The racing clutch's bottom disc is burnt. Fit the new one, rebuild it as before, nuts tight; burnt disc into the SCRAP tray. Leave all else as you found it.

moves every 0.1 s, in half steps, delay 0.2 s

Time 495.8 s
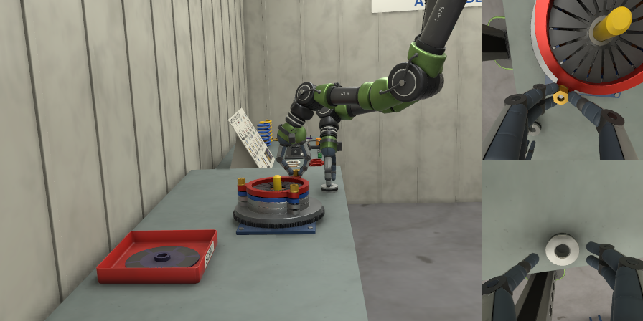C512 R569619723499600500522500598072t500455645i512544646m488544646e643537697 L536598676507600498402507518014t500516645i512485647m488485646e609528611

L498434474t500509500i500489499m500491499
R502506498 L496434446t500506501i500492500m500493500
L493452410i500497500
L491474382
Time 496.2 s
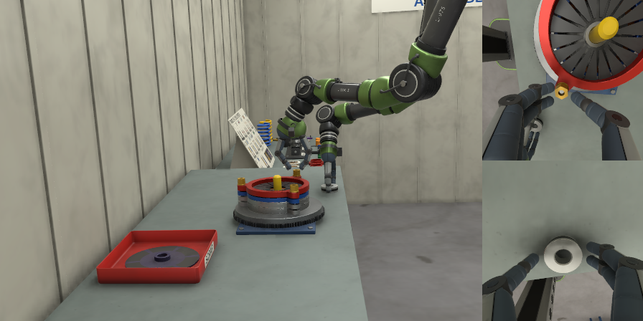C512 R569623723500600500522500598072t500455645i512544646m488544646e642536698 L536592675506600498402506519028t500523645i512478647m488478646e609529610

L487490365t500501500
L487496357m500500501
L485498355
L487498357500496500500
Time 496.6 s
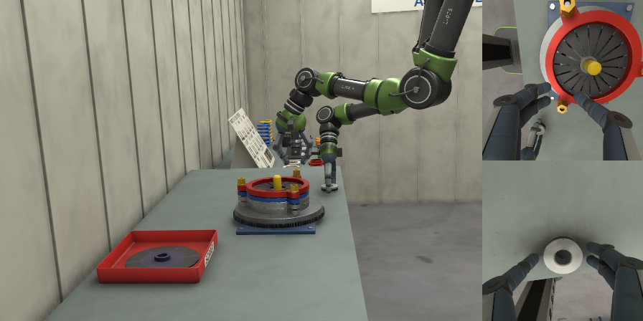C512 R569623723499600500522500598072t500455645i512544646m488544646e642536698 L534586659506600499402507519034t500526645i512474647m488475646e614533601

L487498357500488500500
L487498357500480500500
L487498355500474500500
L485500355498470500500
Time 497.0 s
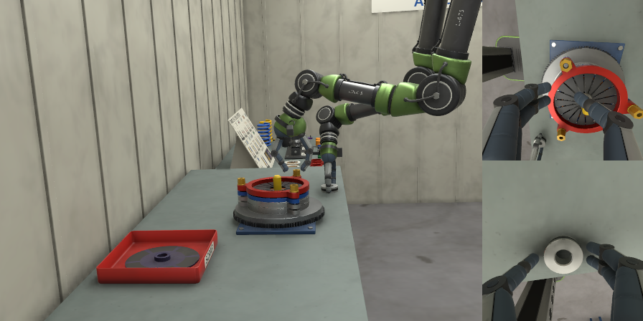C512 R569623723499600500522500598072t500455645i512544646m488544646e642536698 L532586636507600499402507517035t500526645i512475647m488475647e620535591

L485500355498468500500
L485500357498468500500
L487498357498468500500
L487498361498470500500
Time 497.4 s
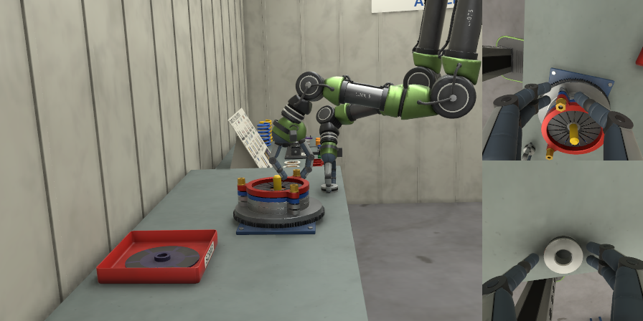C512 R569623723499600500522500598072t500455645i512544646m488544646e642536698 L529586613507600500400507501035t500526645i512475647m488475647e624536586

L488498377498470500500
L492498398498474500500
L495498432498480500500
R502500500
